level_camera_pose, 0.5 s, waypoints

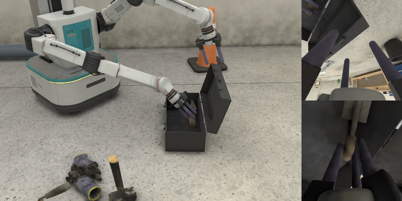R 210 953 1438, 69 69 -24, 59 -34 73, 43. L 340 661 1541, 33 93 -12, 54 -9 83, 90. Camera 1023, -1 51 86, 100 3 0
R552738609569569476559466573043 L585665635533593488554491583090

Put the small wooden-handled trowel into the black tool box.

R553744609569568476559466573033
